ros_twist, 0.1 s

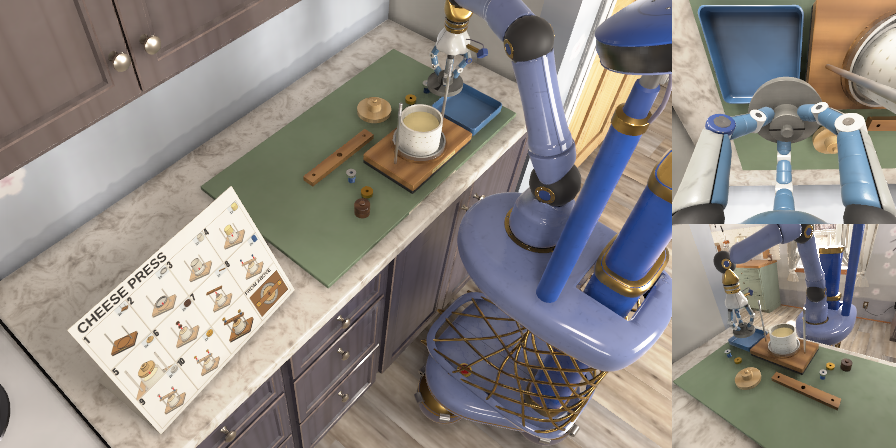R 484 -172 148, 0 1 -100, 50 87 1, 33, tips 0 -21 146, 23 13 145, -23 14 146. Base. Camera -229 1039 1231, 43 -45 -78, -74 -68 -1

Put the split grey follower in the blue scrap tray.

twist: {linear: {x: -0.122, y: -0.112, z: -0.116}, angular: {x: 0.00, y: -0.02, z: -0.04}}
gripper: {position: 0.018}
thumb: {thumb_x: 0.000, thumb_y: 0.000, thumb_z: 0.000}
index: {index_x: 0.000, index_y: 0.000, index_z: 0.000}
middle: {middle_x: 0.000, middle_y: 0.000, middle_z: 0.000}
cmd_vel: {linear: {x: 0.000, y: 0.000}, angular: {z: 0.00}}
